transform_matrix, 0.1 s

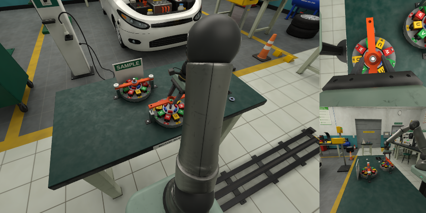R 454 -153 138, 0 44 -90, 100 -1 0, 51. Camera 4 119 671, 60 -26 -76, -40 -91 0
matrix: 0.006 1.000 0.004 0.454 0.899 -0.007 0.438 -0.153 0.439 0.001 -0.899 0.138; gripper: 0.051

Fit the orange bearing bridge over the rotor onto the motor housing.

matrix: 0.007 1.000 0.004 0.454 0.899 -0.009 0.438 -0.154 0.438 0.001 -0.899 0.137; gripper: 0.041
